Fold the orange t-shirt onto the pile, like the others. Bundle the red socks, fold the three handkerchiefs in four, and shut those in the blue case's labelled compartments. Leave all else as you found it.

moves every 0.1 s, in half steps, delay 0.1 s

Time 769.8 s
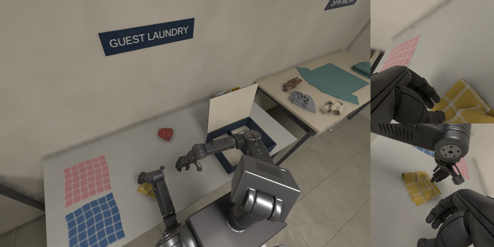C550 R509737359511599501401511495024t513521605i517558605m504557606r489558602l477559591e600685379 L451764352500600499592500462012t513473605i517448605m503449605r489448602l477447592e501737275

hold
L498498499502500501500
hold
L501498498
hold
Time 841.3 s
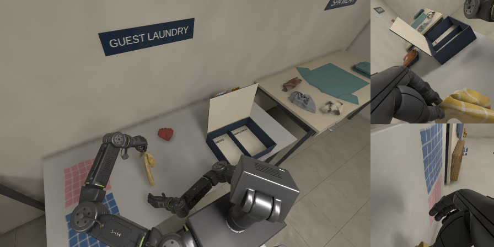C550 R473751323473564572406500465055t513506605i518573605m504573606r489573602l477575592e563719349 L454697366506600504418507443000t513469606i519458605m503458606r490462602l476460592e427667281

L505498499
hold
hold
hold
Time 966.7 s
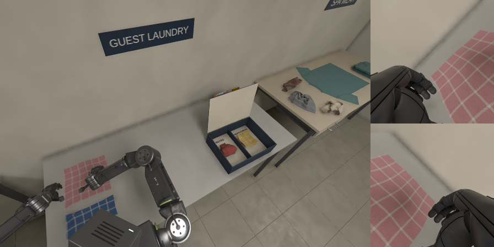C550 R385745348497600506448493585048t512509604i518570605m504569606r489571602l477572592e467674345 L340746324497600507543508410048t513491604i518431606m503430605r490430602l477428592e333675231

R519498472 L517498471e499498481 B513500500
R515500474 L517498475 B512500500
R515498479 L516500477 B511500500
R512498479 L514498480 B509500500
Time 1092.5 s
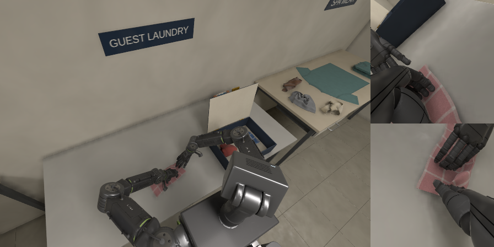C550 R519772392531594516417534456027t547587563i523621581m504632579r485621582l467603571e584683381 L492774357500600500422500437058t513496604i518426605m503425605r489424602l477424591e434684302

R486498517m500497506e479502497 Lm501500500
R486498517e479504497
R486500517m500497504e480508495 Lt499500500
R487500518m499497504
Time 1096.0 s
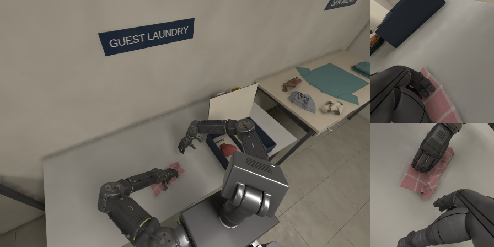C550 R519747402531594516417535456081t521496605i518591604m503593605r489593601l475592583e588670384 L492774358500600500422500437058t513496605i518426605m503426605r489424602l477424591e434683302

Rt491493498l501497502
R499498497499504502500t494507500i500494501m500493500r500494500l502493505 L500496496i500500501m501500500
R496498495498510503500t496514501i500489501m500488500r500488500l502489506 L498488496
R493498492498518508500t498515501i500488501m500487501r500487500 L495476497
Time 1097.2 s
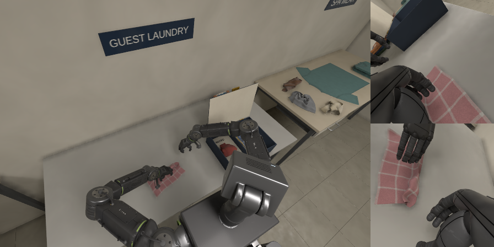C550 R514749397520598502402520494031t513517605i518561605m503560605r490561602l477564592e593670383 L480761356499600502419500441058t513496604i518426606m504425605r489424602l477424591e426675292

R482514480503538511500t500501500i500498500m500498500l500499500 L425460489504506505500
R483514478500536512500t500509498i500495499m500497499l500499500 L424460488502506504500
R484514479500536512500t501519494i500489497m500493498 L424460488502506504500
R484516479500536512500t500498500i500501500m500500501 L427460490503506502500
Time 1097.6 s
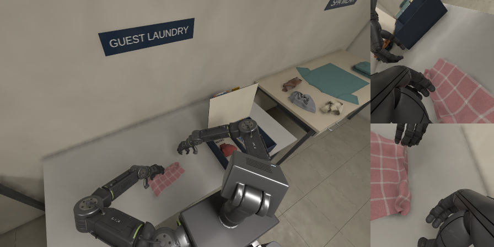C550 R510752393514599499402514516016t513527603i518555604m503557604r490560602l477561592e593670383 L466754354497600505417500444058t513496604i518426606m504425605r489424602l477424591e421673282

R483516478500538512500t500493502i500504501m500502501 L430464489505506503500
R482518476501538510500 L436468491505506503500
R482520476502538508500 L445476491
R481522477504538509500 L455482495503502499500
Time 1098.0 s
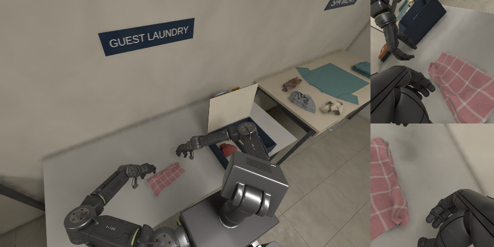C550 R507755390508600497408508538025t513521605i518558605m503559605r490560602l477561592e593676382 L454748353496600508415501447058t513496604i518426606m504425605r489424602l477424591e419672274

R480524479504538509500e484546491 L463488497
R479524476505538507500 L470492496501500498500e498498492
R481524477505538507500 L471492497501500498500e499498495
R482520480505534507500 L476494498e499498497
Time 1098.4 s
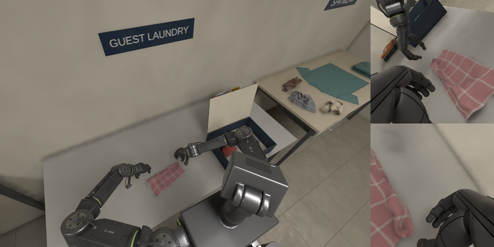C550 R503759387503600498417504556026t513520605i518559605m503559605r490560602l477561592e591682381 L449746353497600509415502447058t513496604i518426606m504425605r489424602l477424591e419673272

R485520482504528505500 L480496498501500498500e500500500
R489514487502520504500 L488496497501500498500e500502500
R496508491 L494498499
R500502496 L498498499
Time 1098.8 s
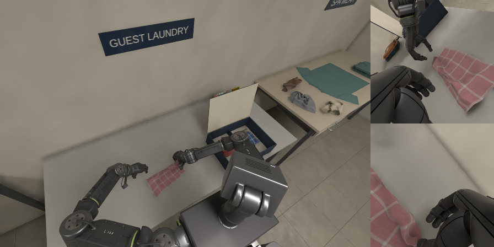C550 R500762384500600500428500569026t513520605i518559605m503559605r490560602l477561592e587689379 L445746353498600509415504447058t513496604i518426606m504425605r489424602l477424591e419672271

hold
hold
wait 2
L503502499500494500500t500494500i500504500m500506500r500506500l500506500
L504504500498486499500t500489500i500510500m500511500r500511500l500511500
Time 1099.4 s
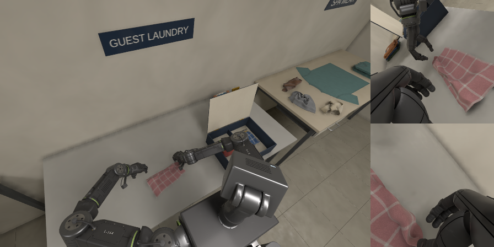C550 R500762384500600500428500569026t513520605i518559605m503559605r490560602l477561592e587690379 L445746353499600509415504447058t513496604i518426606m504426605r489424602l477424591e418672271

L504506500497474498500i500511500r500511500l500507500
L506506501498466496500t501488499i500505499m500502499r500505500l500503500
L507508500498462496500t500501500i500502500m500501500l500502500
L506510501498462496500t500497500i500504500m500502500r500501500
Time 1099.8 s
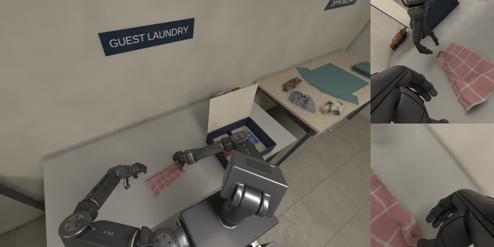C550 R500762384500600500428500569026t513520605i518559605m503559605r490560602l477561592e587690379 L445747353499600507425504434036t513484604i517436605m504434605r490435602l477432592e418672270

L506510501497462498500t501483496i500513498m500507499
L506512501497460498500t500499500i500501500m500501500e500478516
L506510501497460498500m500500501e500474516
L509510501495460497500t499510502m500498501e501482514
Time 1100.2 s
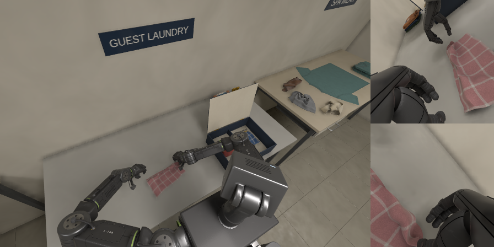C550 R500762384500600500428500569026t513520605i518559605m503559605r490560602l477561592e587690379 L446750353499600505443503418024t513477603i518442605m504438605r490436602l477435592e418670270

L508510502496460495500e501500505
L509510501498460496500
L509512501498460496500
L509514501498460499500
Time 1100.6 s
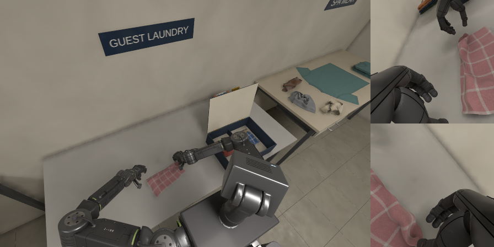C550 R500762384500600500428500569026t513520605i518559605m503559605r490560602l477561592e587690379 L447752354500600502464502407035t513484605i518437605m504437605r490436602l477435592e418668272

L508516502498460499500
L510516503500460500500
L510518503500460500500
L511518504500460500500
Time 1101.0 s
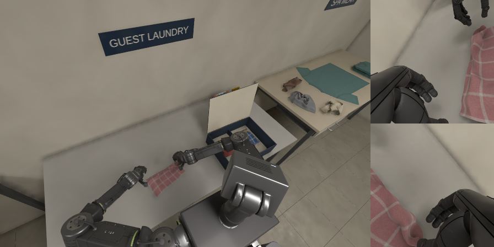C550 R500762384500600500428500569026t513520605i518559605m503559605r490560602l477561592e587690379 L448755354500600501491501400035t513484605i518437605m504437605r490436602l477435592e419677270

L510518503500460500500
L510518503502460501500
L511518502502460501500
L512518503500460500500e511530520
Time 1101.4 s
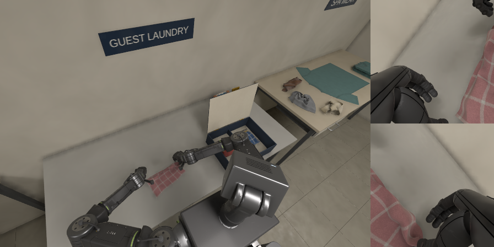C550 R500762384500600500428500569026t513520605i518559605m503559605r490560602l477561592e587690379 L450759355500600501515501401035t513484605i518437605m504437605r490436602l477435592e421683270

L512518503500460500500
L512518503499460502500
L511518502499460502500
L510516503499462502500
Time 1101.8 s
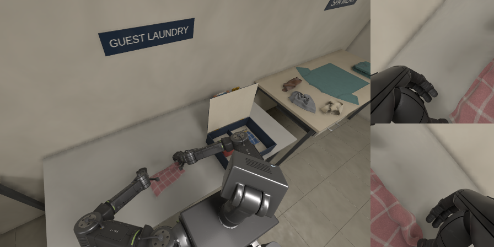C550 R500762384500600500428500569026t513520605i518559605m503559605r490560602l477561592e587690379 L451762356500600501536501407035t513484605i518437605m504437605r490436602l477435592e423687273

L509514501500468500500
L509512501500474500500
hold
hold
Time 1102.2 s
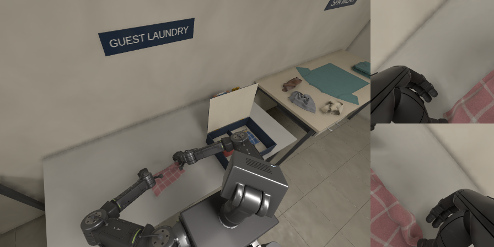C550 R500762384500600500428500569026t513520605i518559605m503559605r490560602l477561592e587690379 L453764356500600500553500415035t513484605i518437605m504437605r490436602l477435592e425692277

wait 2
R501504498 L501504498498500499500
R500510496 L500508500497500498500
R499520495 L502516501495500497500
R500524493 L503520499493500496500
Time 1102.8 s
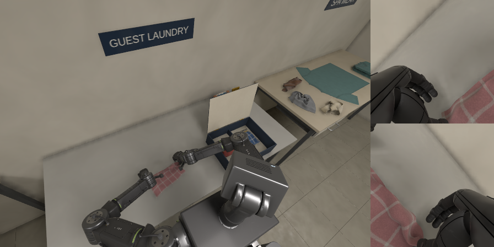C550 R500763384500600500428500569026t513520605i518559605m503559605r490560602l477561592e586691378 L452766356501600499554499416035t513484605i518437605m504437605r490436602l477435592e426693278

R500528493 L504524500493500496500
R500528493 L503524499493500496500
R500530493 L503524499493500496500e505502515
R501528494 L501524498495500497500
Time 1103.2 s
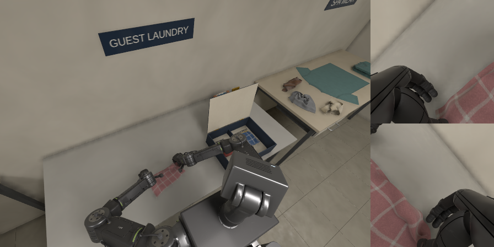C550 R499769383500600500428500569026t513520605i518559605m503559605r490560602l477561592e585694377 L453770356503600494554494416035t513484605i518437605m504437605r490436602l477435592e427695280

R502524497 L501522498
R502518497 L501518498
R501510498 L501510498
hold
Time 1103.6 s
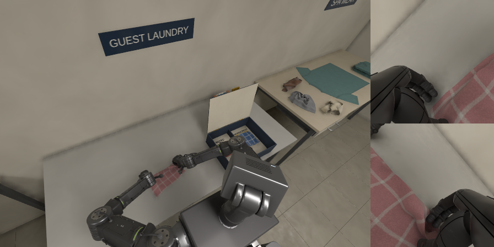C550 R499773382500600500428500569026t513520605i518559605m503559605r490560602l477561592e584697376 L453774356504600493554491416035t513484605i518437605m504437605r490436602l477435592e428695281

hold
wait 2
Rt500504500i500498500m500497500r500498500l500497500 Lt500496500i500503500m500503500r500503500l500503500
Rt500506500i500496500m500495500r500496500l500495500 Lt500494500i500505500m500505500r500505500l500506500
Ri500496500r500496500 Lt500494500r500505500
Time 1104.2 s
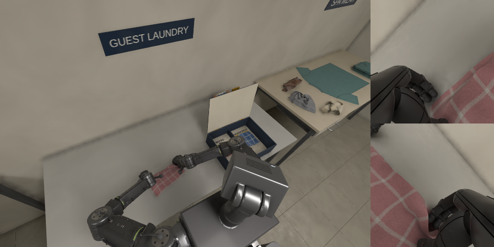C550 R499773382500600500428500569021t513523605i518557605m503557605r490558602l476559592e584697376 L453774356504600493554492416030t513482605i517439605m504439605r490438602l477437592e428696281

Rt500505500i500495500m500495500r500496500l500494500 Lt500495500i500505500m500505500r500505500l500505500
Rt500505500i500495500m500495500r500496500l500494500 Lt500495500i500505500m500505500r500505500l500505500
Ri500495500m500495500r500496500l501494500 Lt500495500i500505500m500505500r500505500l500505500
Rt500505500i500495500m500495500r500496500l501493499 Li500506500m500505500r500505500l500505500
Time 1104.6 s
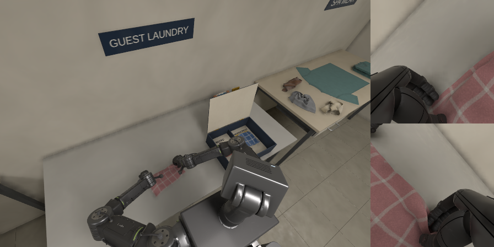C550 R499773382500600500428500569010t513529605i518551605m503551605r490553602l476552592e584697376 L453774356504600493554492416019t513476605i517444605m504445605r490444602l477444592e428696281

Rt499505500i500495500m500495500r500496500l500493499 Lt500495500i500506500m500505500r500505500l500505500
Rt499505500i500495500m500495500r500496500l500494500 Lt500495500i500506500m500505500r500505500l500505500
Rt500506500i500495500m500494500r500495500l500495500 Lt500495500i500506500m500505500r500505500l500505500
Rt500506500i500494500m500494500r500495500l500495500 Lt500494500i500506500m500506500r500505500l500505500
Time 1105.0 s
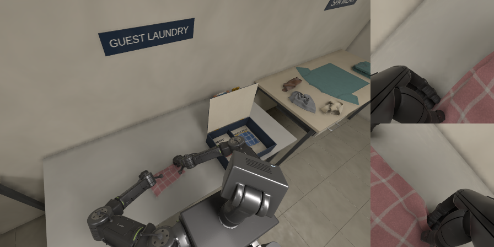C550 R499773382500600500428500569001t513533605i518546606m503546606r490549602l477544592e584697376 L453774356504600493554492416008t513471605i518450606m504451606r490450602l477450592e428696281

Rt500508499i500494499m500494499r500495500l500495500 Lt500494500i500507500m500506500r500505500l500505500
Ri500493498m500494499r500495500 Lt500493499i500507499m500506499r500506500l500505500
Ri500495499m500496499r500492500 Lt500492499i500508498m500507499r500506500l500505500
Rt500514496i499492498m500495498 Lt500491499i500507498m500507499r500506500l500505500
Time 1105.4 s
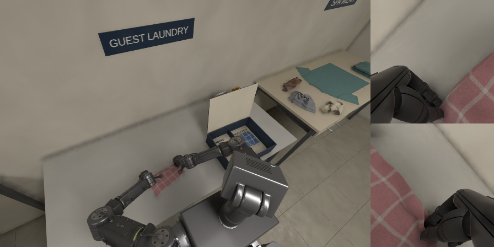C550 R499773382500600500428500569000t513533606i518544606m503542607r489545603l476540592e584697376 L453774356504600493554492416000t512468605i518455606m504456606r489456603l476455592e428695281

Rt501519494i499490496m501494497 Lt500495499i500503499m500505500r500505500l501504500
Lt501491497i499506498m500501499
Lt501484495i499510496m500504498
Lt502481494i499511496l500501500
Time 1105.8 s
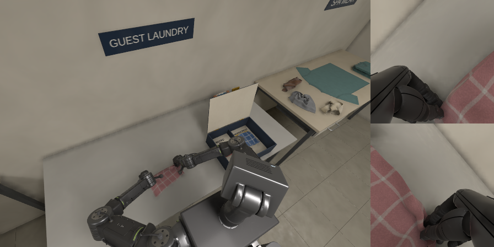C550 R499773382500600500428500569000t514534606i519545606m503542607r489540603l476539592e584697376 L453774356504600493554491416000t512468606i518457606m504460606r489461603l477459592e428696281

hold
hold
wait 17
L503492499t502490497i498503499m500501499r500498500l499498500
L503484499t502502500i499495501m500491501r500492500l498491501
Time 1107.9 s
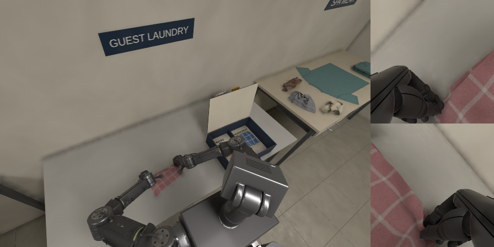C550 R499773382500600500428500569000t514534606i520545606m504542607r489540603l476539592e584697376 L453774356504600493554492416000t511462605i519461604m503460606r489462603l477460592e428696281

L501478498t501516500i499482501m500482500r499480501l498482501
L500476500t502520500i500478501m499481500r500481500l501481500
L501476498t502519499m500485499l501486499
L501476498i499489499r501491499l501492499
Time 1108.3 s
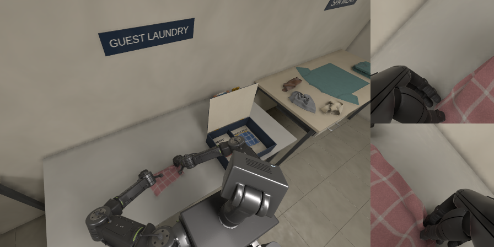C550 R499773382500600500428500569000t514534606i520545606m504542607r489540603l476539592e584697376 L453771356504600493554492416020t513476605i518444606m503443606r489444603l476443593e427694280

L501480498l501495499
L501484498
L501488498l501498500
hold
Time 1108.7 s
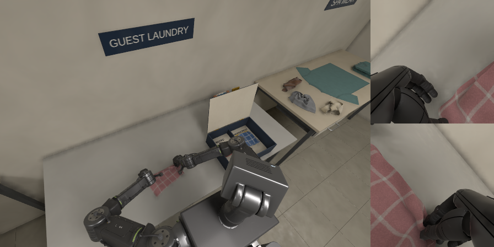C550 R499773382500600500428500569000t514534606i520545606m504542607r489540603l476539592e584697376 L453767356504600493554492416033t513484604i517438605m503438605r490437602l477436591e426693280

hold
hold
L502498501
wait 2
L501498498
hold
Lt500498500i500502500m500502500r500502500l500502500
L503502499t500495500i500503500m501501500
